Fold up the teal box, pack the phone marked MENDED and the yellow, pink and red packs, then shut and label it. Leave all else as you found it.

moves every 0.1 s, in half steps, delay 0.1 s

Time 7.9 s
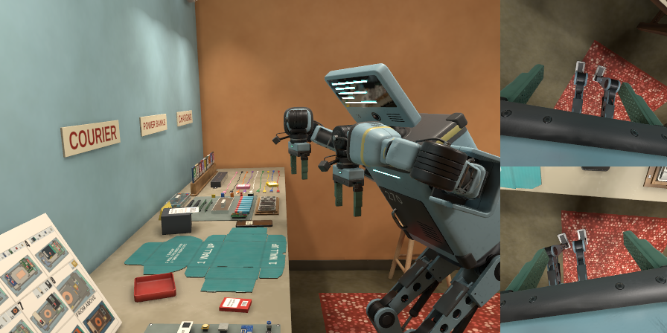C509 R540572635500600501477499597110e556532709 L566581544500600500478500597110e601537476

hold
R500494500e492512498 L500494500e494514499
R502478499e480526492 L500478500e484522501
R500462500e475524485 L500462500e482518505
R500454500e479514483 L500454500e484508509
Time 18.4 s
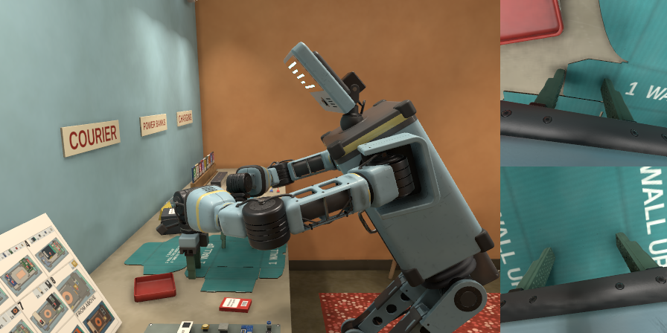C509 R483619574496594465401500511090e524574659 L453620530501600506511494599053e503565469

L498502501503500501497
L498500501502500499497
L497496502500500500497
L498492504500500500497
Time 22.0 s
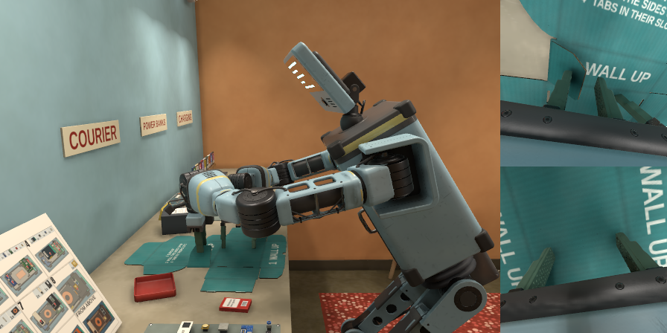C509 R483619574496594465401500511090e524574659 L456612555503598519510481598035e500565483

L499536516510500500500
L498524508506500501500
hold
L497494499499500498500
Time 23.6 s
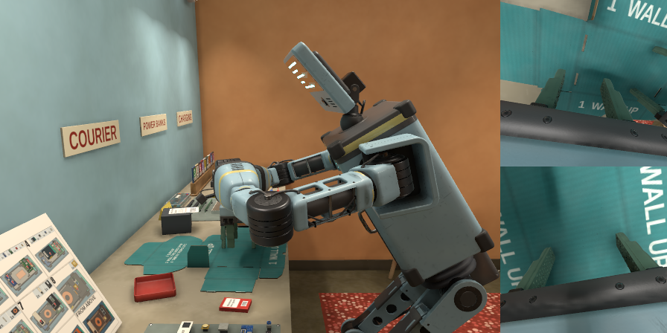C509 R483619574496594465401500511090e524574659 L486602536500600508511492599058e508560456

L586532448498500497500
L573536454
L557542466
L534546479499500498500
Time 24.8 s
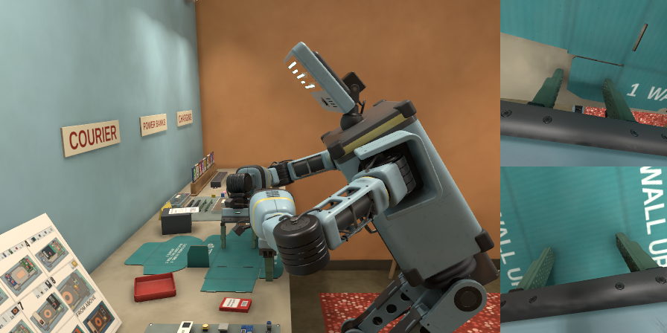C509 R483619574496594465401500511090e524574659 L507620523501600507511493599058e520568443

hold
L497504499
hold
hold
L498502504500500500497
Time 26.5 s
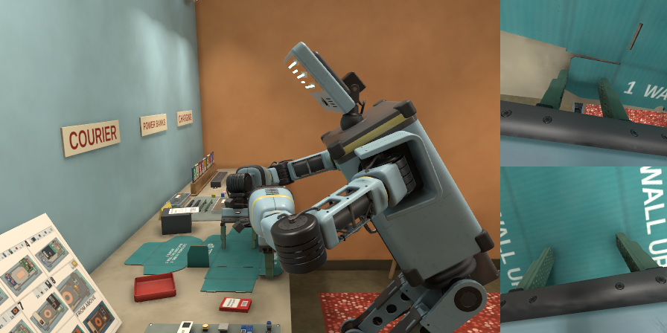C509 R483619574496594465401500511090e524574659 L507617524501600506511494599045e518567444

L500482510
L499482513502502499497
L500480514
L499482516503500501497e490488507
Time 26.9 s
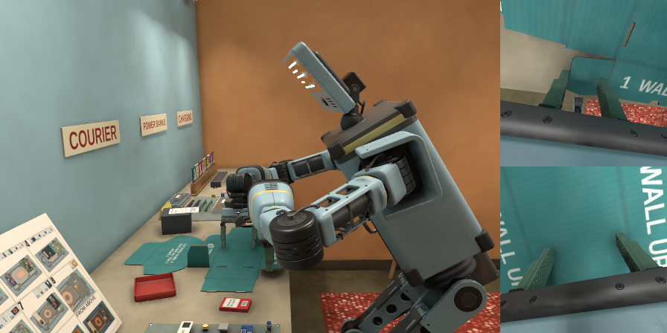C509 R483619574496594466401500511090e524574659 L507613524501600505511495599042e517566445

L499484516
L499492516504500499497
L498498511
L498504508503500498496
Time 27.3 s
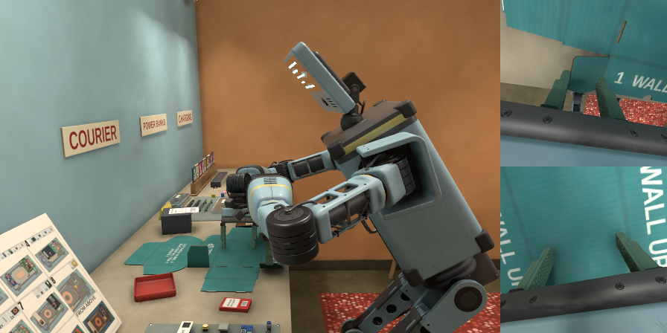C509 R483619574496594466401500511090e524574659 L507610525501600505511495599039e516564446

hold
L500504510
L500500514
L503496518
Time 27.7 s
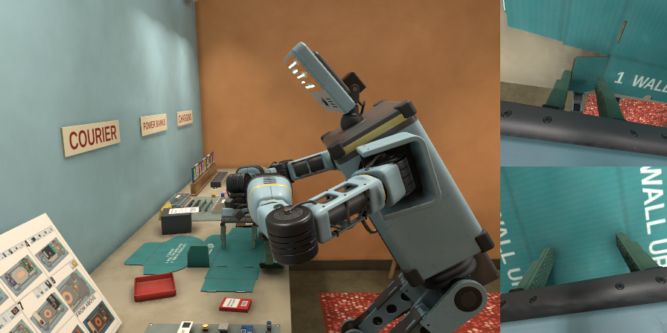C509 R483619574496594466401500511090e524574659 L507609526501600505510495599037e515564447

L503492522
L505490528504502499500
L505494535
L506500540
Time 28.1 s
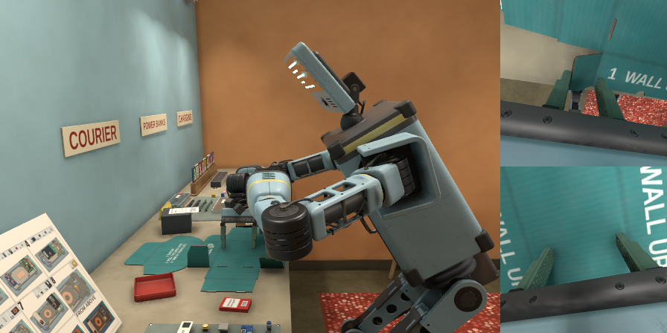C509 R483619574496594466401500511090e524574659 L508606529500600504511496599037e512563451

L506510544
L505520550
L508526560512500496500
L508534568519500496500
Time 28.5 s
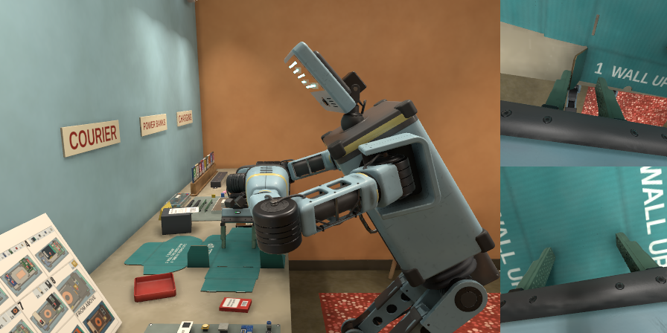C509 R483619574496594465401500511090e524574659 L509602538500600505511495599036e507562459

L508546560521502495500
L506556544518502495500
L504562527517500496500
L501548526519500499500e515530490
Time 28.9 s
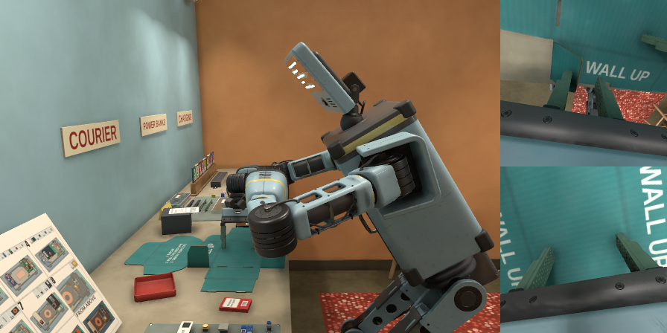C509 R483619574496594465401500511090e524574659 L510610548503599517511483598035e507570463

L499536523516500499500
L499534516512500499500
L497524507
L497506499
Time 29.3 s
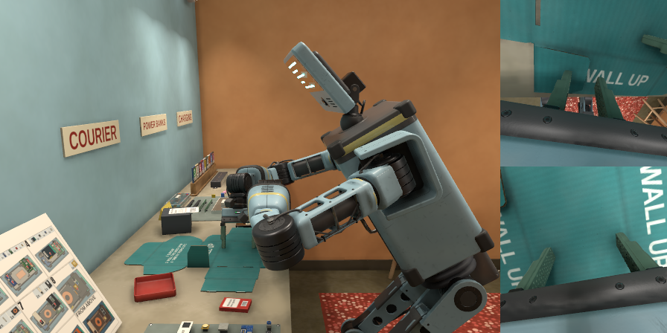C509 R483619574496594465401500511090e524574659 L511616551503597525511475596035e510574461

L496480491493500500500
L495456479486500500500
L493452466480500502500
L495468455478500503496
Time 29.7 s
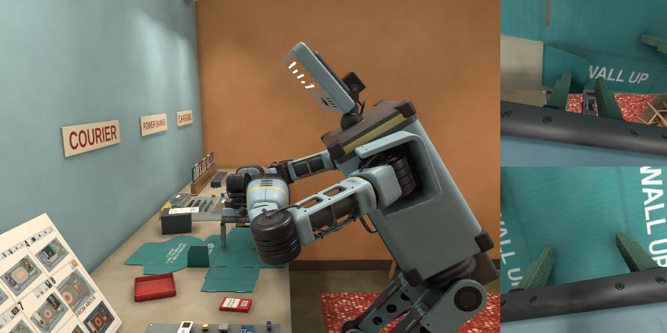C509 R483619574496594465401500511090e524574659 L510609547502599516511484598035e507568462

L506496438475500510500
L514516429476498514496
L513516452485498510496
L503508483493500505496
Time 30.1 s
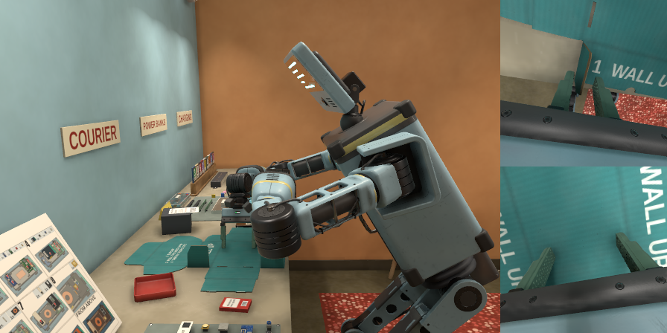C509 R483619574496594465401500511090e524574659 L513610535494600501511499599027e509566458

L497502499498500501496
L497502502500500500496
L497502499502500499496
L497502499499500498496
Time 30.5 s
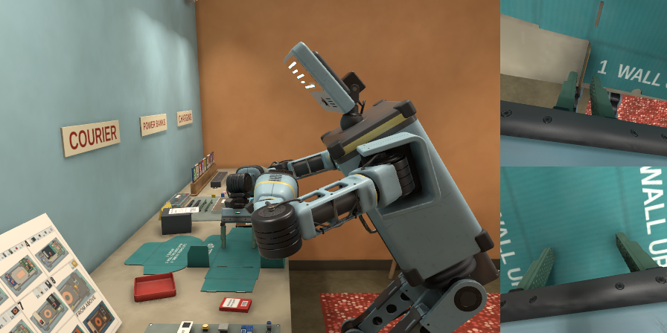C509 R483619574496594465401500511090e524574659 L513610535493600501511500599019e509566458

L497500499499500498496
L498502501500500500496
L497502499500500500496
L497502499500500500497
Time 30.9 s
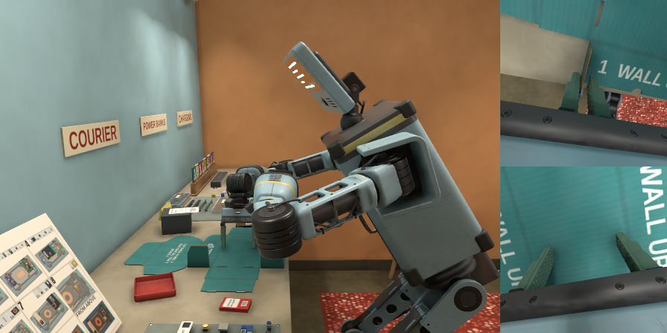C509 R483619574496594465401500511090e524574659 L513610535493600500511501599011e508566458

L497500499500500500497
hold
L498502501502500499497
hold
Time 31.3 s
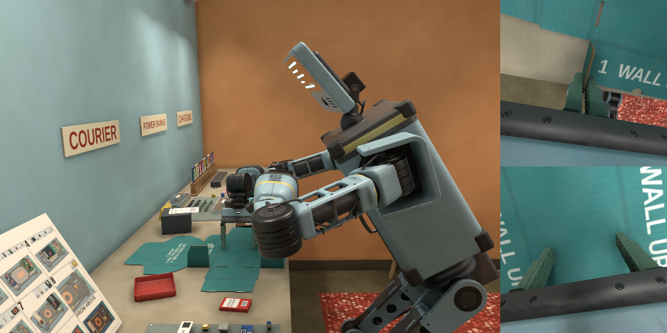C509 R483619574496594465401500511090e524574659 L513610535493600500511500599002e509566458

L496502501
L490496502498500494500
L481488504498500487500
L469482504499500481506
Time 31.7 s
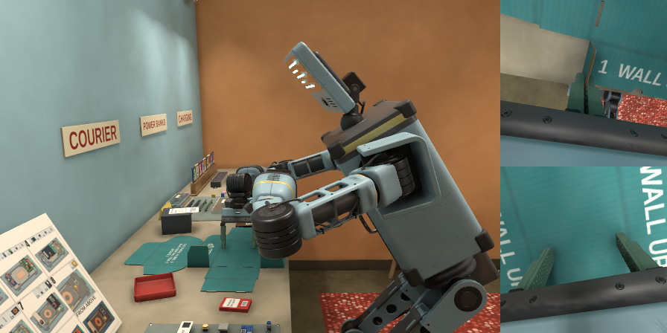C509 R483619574496594465401500511090e524574659 L512609535499600499511501599002e508565459

L459478504501500480500e493482507
L451480507500498478500e489480512
L447484508498498477500
L445492509500498476500
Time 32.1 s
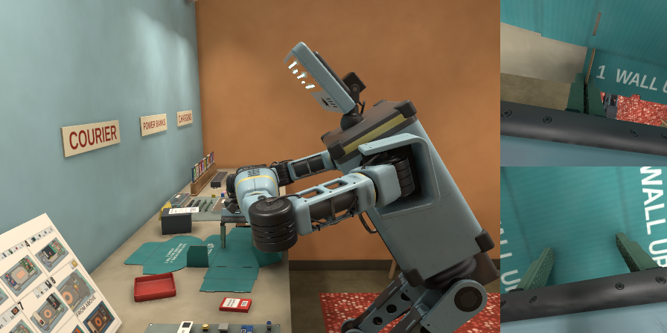C509 R483619574496594465401500512090e524574659 L504605535518598497513501599003e506562461

L445500509500496476500e487490526
L445510509497496475500e485482527
L445518509497496475500e484480533
L451526507498496477500e485486535
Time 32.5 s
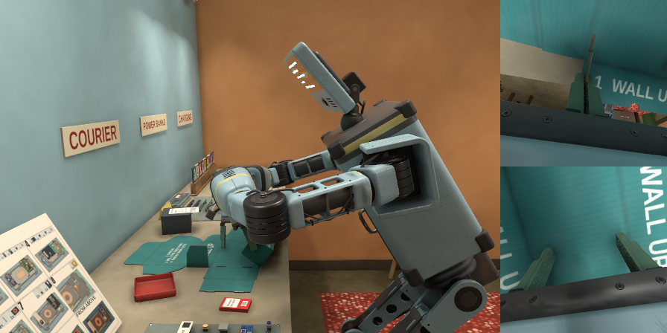C509 R483619574496594465401500512090e524574659 L495606536538592495512501599003e503559468

L459530507499496481500e488500532
L472532505499498488500
L483532504
L492534503
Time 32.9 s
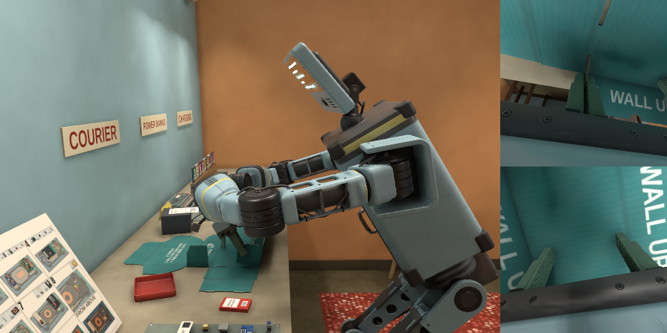C509 R483619574496594465401500512090e524574659 L489610537548588494512500599003e501560473

L498536501499498503500
L503530501
L506522501
hold
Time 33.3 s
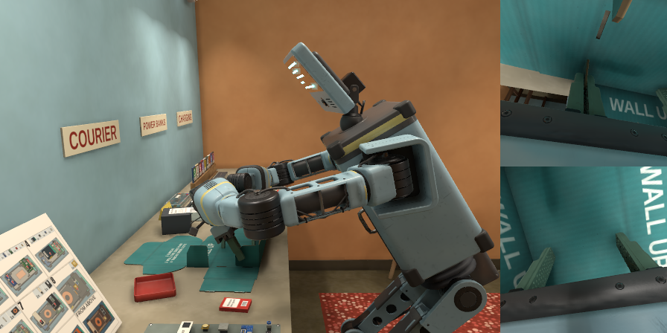C509 R483619574496594465401500512090e524574659 L488613537547588494512500599003e501561474

hold
R503512501
R503492501502498499490e497488502
R508470504497498499500
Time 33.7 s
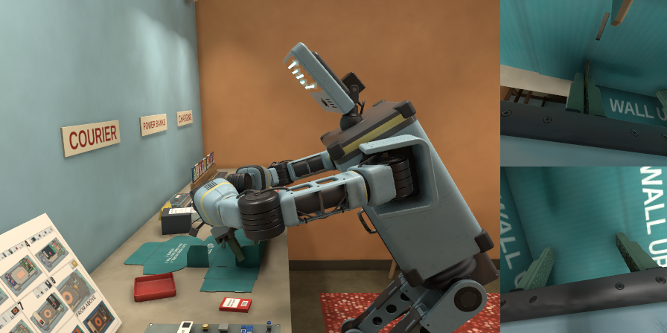C509 R483619574497594466401500511083e523573659 L488614537547588494511500599003e501561474

R511442509494500502480
R520418515491500501500
R534406518488500501494
R564430514488500501500
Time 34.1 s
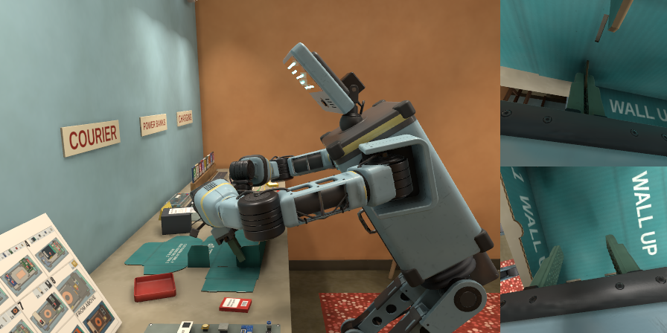C509 R488603577495592460401500511060e525568665 L488614537547588495511500599003e501561473

R588466504488500501494
R585510492490500500500e530514533
R561542482493500500480
R528570473
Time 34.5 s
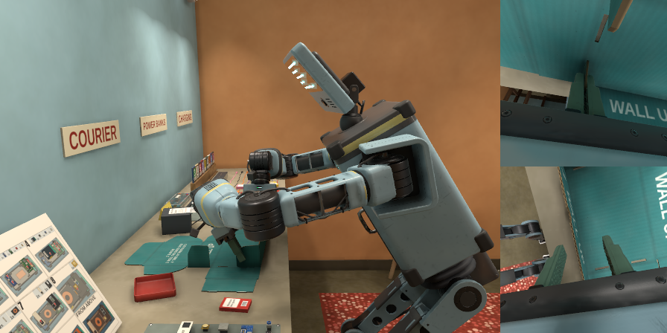C509 R504602576494588454401500512040e531570672 L488614537547588495511500599002e501561473

R501582470499498498478
R492566474
R493538483500500500500
R497516492
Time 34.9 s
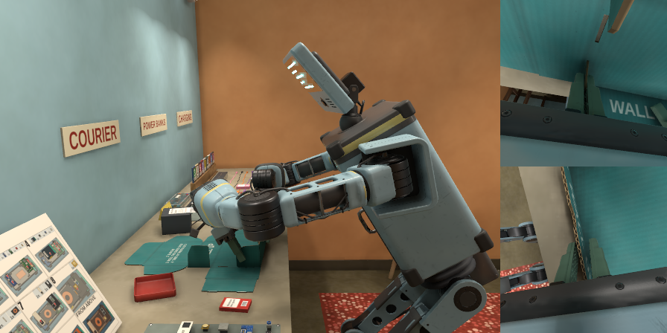C509 R504615571495588453401500511018e531577668 L488614537547588495511500599002e501561473

hold
hold
R498500501500500500482
hold
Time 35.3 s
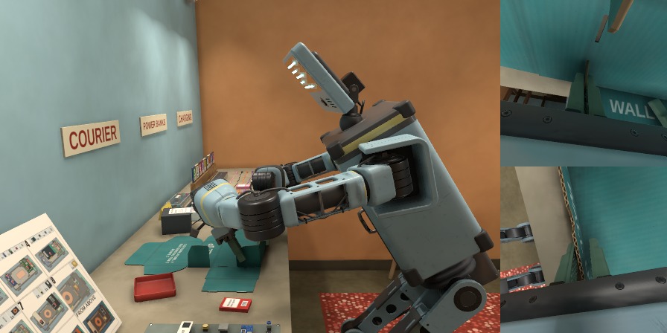C509 R504616570495588453401500511014e531578668 L488614537547588495511500599002e501561473

hold
hold
hold
R497504499
R497508499
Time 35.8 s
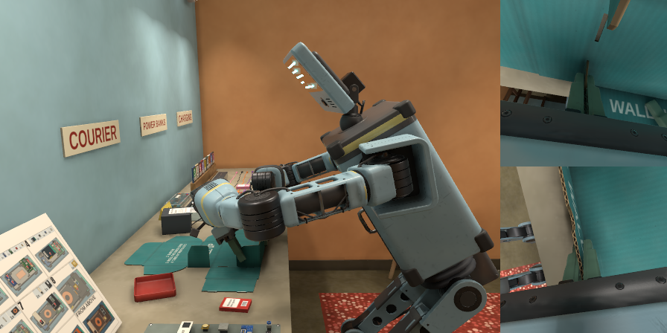C509 R504616570496588453401501510003e531578668 L488614537547588495511500599002e501561473

R497510499
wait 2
L502500496500500500523
L501492494498500501526
L497478495501500509500
L490466500502500520512
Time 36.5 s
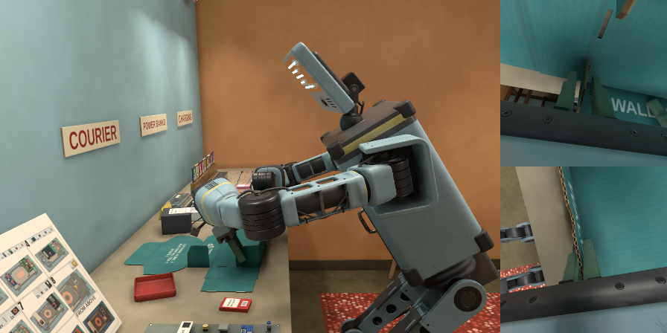C509 R504616570495588453401500511003e531578668 L488612537544589495512500599028e501560472

L481448501504498534500
L471436503505498543500
L446442506505498538500
L422462508502500528504e494464512
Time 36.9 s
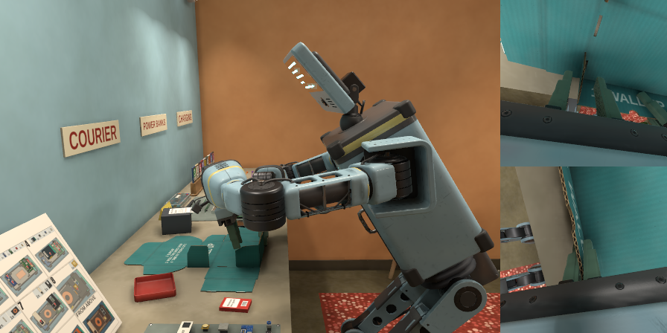C509 R504616570495588453401499511003e531578668 L482600537518598498510500599033e502552468

L402486510500500517500e488476532
L392500509500500510500e486488546
L394514508502500506500e484500555
R498510501 L404526508502500506496e487506555
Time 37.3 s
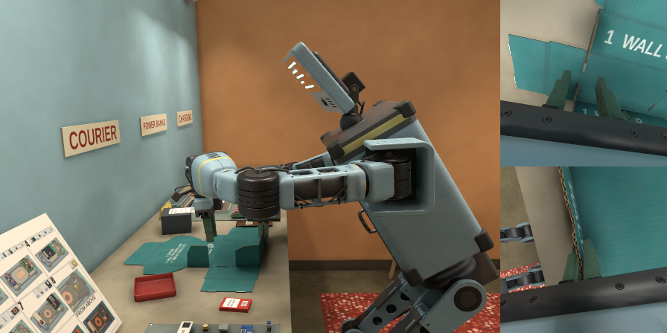C509 R504616570495588453401500511003e531578668 L460598539510600499510500599037e499549477

L434552507
L465572505499500503496
L488572504
L497552502499500503496
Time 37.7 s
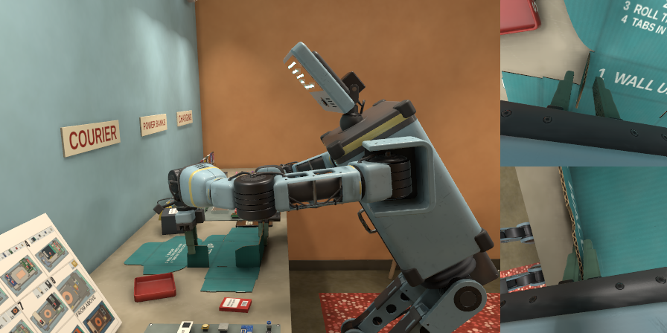C509 R504616570495588453401500511003e531578668 L451611541508600499510500600029e498554483

L500528500
L500510500500500500496
L500502500
L500502500500500500496
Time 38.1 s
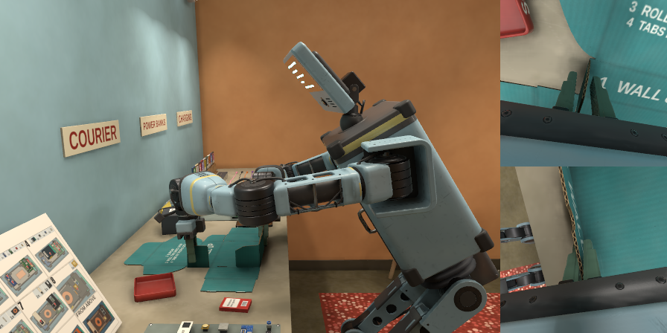C509 R504616570495588453401500511003e531578668 L451614541507600499510500599021e498556483

hold
L498500501500500500496
hold
L498500501500500500496
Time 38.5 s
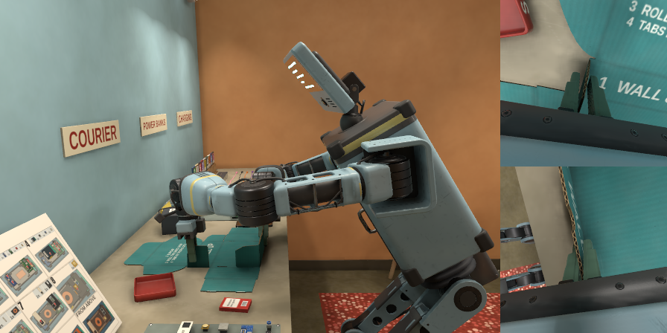C509 R504616570495588453401500511003e531578668 L451614541507600499510500599013e498556483

hold
L499500498500500500497
hold
L499500498500500500497
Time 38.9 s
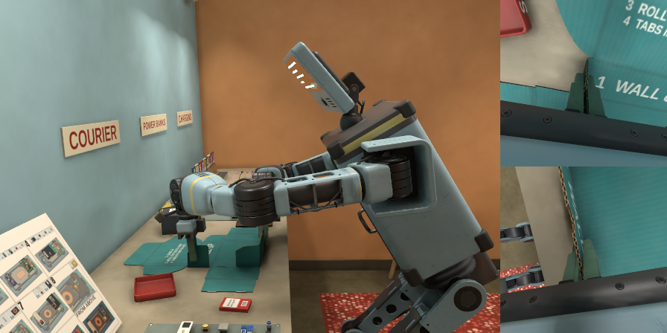C509 R504616570495588453401499510003e531578668 L451614541507600499510500599003e498556483

L503494501500500510500
L508486502500500522500
L514480500503500529506
L522480500504500531500e511482446
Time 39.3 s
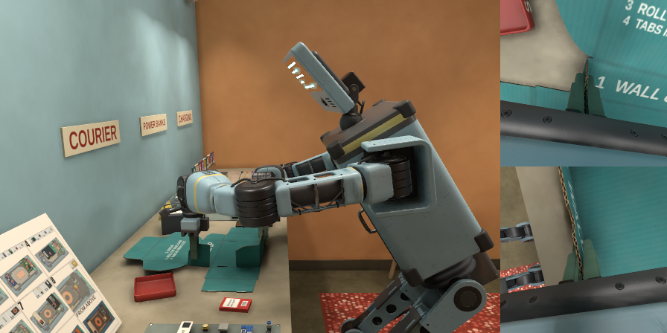C509 R504616570495588453400500510003e531578668 L452611541492600500510501599002e500555476

L529482499504500534500e514484446
L534484500505502535500
L538488503505504535500
L541494503504504534500
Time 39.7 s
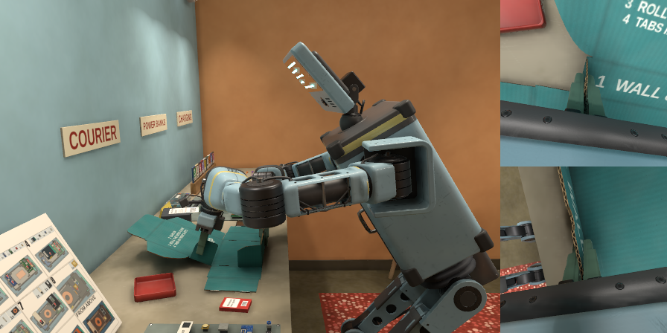C509 R504616570496588453400500509003e531578668 L457608540464593502509501600003e503553465

L541500503504504531500
L539504504504504531500
L539508504504504534500
L541512503504504534500e509522489
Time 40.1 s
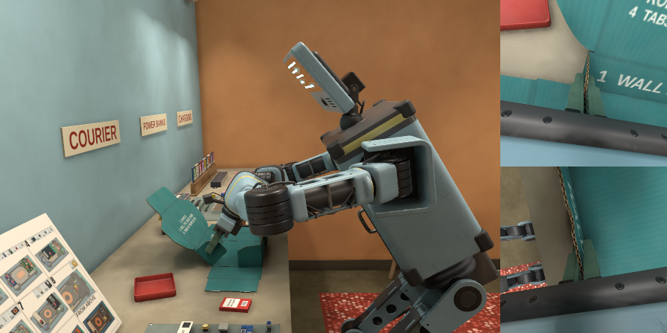C509 R504616570496588453400500509003e531578668 L464607539440580504508501600003e506556460

L538516503504504534500e507524493
L534520503502504530500
L527530503501504516500
L518538505
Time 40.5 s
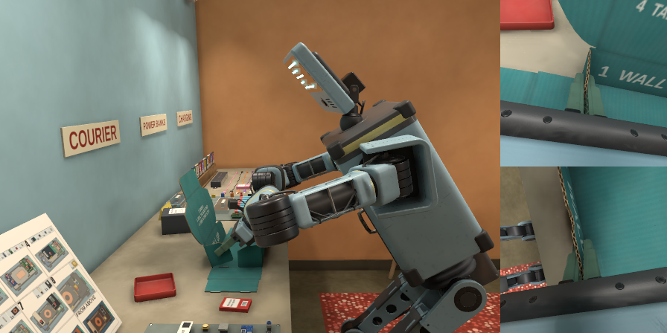C509 R504616570496588453400500509003e531578668 L470609539422563506508500600003e507562459

L512544504498504487500
L511548505497504475500
L507544503497504471500
L507540503497502471500
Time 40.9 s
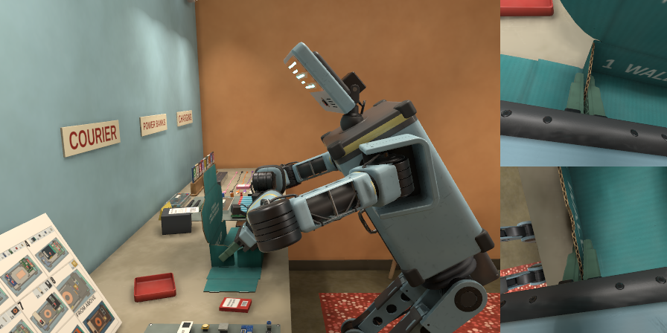C509 R504616570496588453400500509003e531578668 L472614539429571506509500600003e507563459

L504534502498502480500
Le498496504
hold
hold
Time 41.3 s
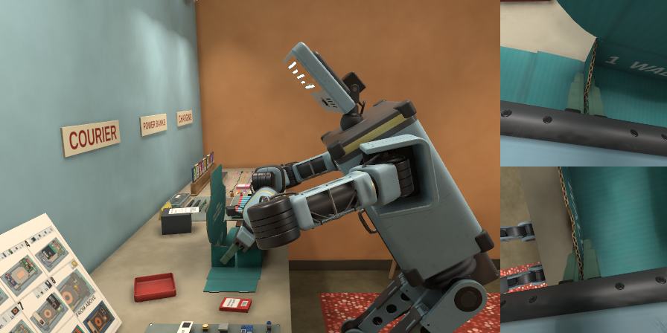C509 R504616570496588453400500509003e531578668 L473615539435576506509500600003e507561459

R495502503498504501510 L498522504499502496504
R495492511496504501515
R499462523493502500500
R502436535491500501500
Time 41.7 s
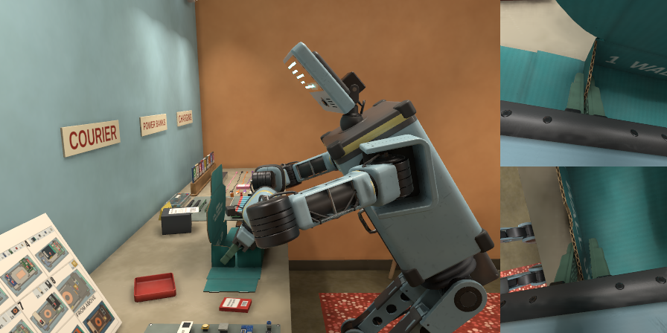C509 R504613573496587451401501510018e533577671 L473615539435576506509500600003e507561459

R500420549490500502500
R494418562488498501493
R481438579488498501500e548460562
R469466592488498501500
